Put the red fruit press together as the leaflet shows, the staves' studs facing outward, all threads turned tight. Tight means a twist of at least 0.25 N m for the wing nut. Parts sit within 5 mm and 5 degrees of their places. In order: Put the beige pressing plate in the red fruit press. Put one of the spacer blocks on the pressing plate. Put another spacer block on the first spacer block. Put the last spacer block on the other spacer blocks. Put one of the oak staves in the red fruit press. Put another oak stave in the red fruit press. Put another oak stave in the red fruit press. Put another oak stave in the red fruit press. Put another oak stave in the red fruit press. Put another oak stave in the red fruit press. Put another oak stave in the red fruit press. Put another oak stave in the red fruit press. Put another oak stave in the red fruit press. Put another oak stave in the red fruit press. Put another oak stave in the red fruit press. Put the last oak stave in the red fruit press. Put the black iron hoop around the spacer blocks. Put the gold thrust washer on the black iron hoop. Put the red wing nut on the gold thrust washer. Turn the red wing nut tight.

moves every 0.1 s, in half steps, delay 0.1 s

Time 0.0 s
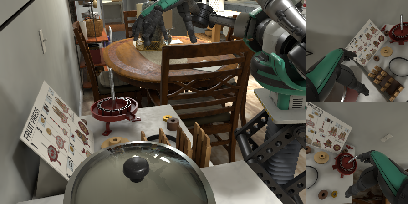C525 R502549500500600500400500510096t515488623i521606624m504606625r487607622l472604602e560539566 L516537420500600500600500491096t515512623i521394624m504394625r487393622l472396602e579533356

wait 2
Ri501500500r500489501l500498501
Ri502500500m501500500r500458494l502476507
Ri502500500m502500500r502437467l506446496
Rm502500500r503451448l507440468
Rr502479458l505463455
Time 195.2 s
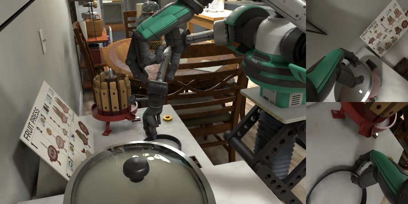C525 R500645478514594469461534585021t515529624i523564625m506565625r490540566l479539560e530565547 L507543368500600500600500497033t515478624i523429626m506429625r490460566l478461559e600539353

Rt500505500i500498501m500496500
Rt500505500i500497501m500496500
Rt500505500i500496500m500496500
Rt500505500i501496500m500496500
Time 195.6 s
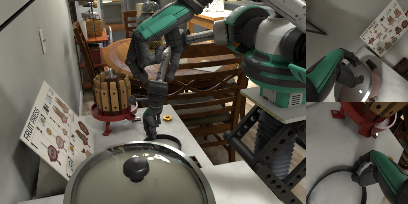C525 R500645478514594469461534585012t515533624i523560625m506561625r490540566l479539560e530565547 L507543368500600500600500497033t515477624i523429626m506429625r490460566l478461559e600539353

Rt500503500i501496500m500496500
Rt500499499i500497500m500495500
Ri500496500m500495500
Rt500499500i500496500m500495500
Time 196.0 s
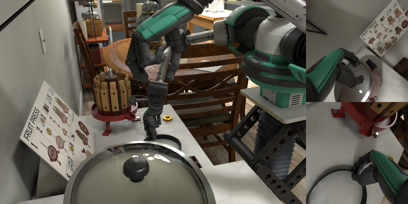C525 R501645478514594469461534585005t515535624i524555625m506556625r490540566l479539560e530565547 L507543368500600500600500497033t515477624i523429626m506429625r490460566l478461559e600539353

R500500500i500496500m500495500
Rt501515495i498495497m499494496r500500499l500500499
Rt504531486i496488494m499488492r500500497l500500497
R502498499t506541476i495481489m498483488l501500497
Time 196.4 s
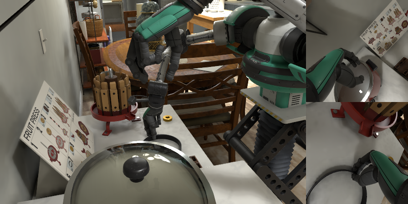C525 R500645478514594469461534585001t515536624i523552625m506551624r490540566l479539559e530565547 L507543368500600500600500497033t515478624i523429626m506429625r490460566l478461559e600539353

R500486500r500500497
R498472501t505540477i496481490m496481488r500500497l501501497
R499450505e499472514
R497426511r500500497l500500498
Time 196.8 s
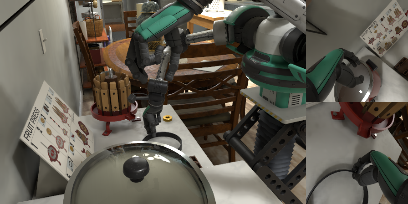C525 R500642478514594470461533586000t515538623i523551624m507552624r490540562l479540555e530564547 L507543368500600500600500497033t515478624i523429626m506429625r490460566l478461559e600539353

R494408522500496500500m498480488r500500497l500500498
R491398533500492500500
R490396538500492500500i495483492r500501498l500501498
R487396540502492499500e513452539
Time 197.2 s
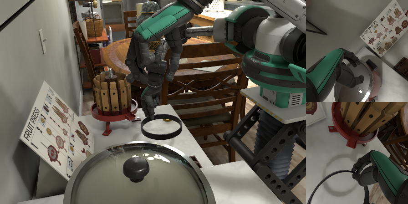C525 R499622484514595471457532584000t514537623i523550624m506551624r490540559l479540553e531556554 L507543368500600500600500497033t515478624i523429626m506429625r490460566l478461559e600539353

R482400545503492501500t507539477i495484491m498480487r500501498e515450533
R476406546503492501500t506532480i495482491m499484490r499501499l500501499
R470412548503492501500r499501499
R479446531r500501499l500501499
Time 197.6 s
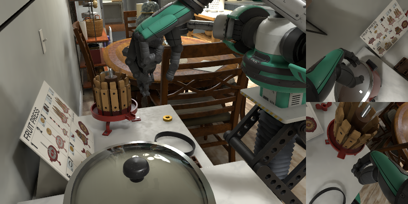C525 R495601493515595473452530582000t515547621i523548624m506548623r490541557l478541551e534546562 L507543368500600500600500497033t515478624i523429626m506429625r490460566l478461559e600539353

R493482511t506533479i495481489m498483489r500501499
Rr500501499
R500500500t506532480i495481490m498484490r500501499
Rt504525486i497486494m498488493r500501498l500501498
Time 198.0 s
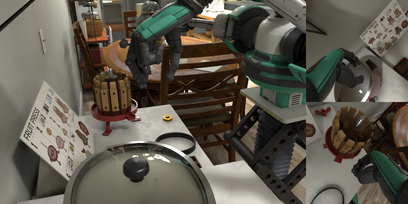C525 R493596496515595474451530582000t515547621i523548624m506547623r490543556l478542551e536544564 L507543368500600500600500497033t515477624i523429626m506429625r490460566l478461559e600539353

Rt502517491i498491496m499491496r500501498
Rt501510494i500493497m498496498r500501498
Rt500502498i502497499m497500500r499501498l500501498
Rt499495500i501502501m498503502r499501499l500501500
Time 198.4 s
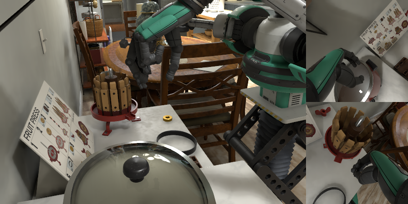C525 R493596496515595474451530582000t515546621i525548625m505548624r490544554l478543549e536544564 L507543368500600500600500497033t515477624i523429626m506429625r490460566l478461559e600539353

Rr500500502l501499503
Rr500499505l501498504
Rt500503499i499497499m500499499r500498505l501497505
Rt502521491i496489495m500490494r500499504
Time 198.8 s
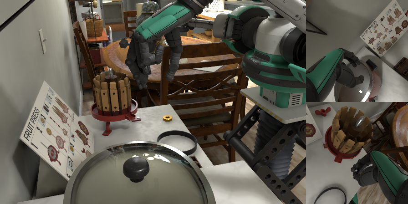C525 R493596496515595474451530582000t515541621i525551626m504550626r490543557l478542551e536544564 L507543368500600500600500497033t515478624i523429626m506429625r490460566l478461559e600539353

Rt505534480i494482490m499483488r500500501l501500501
Rt505528484i495486492m500486491r500501497l500501498
Rt503515492i497490496m501492495r500501497l500501498
Rt501508495i500491497m498495497
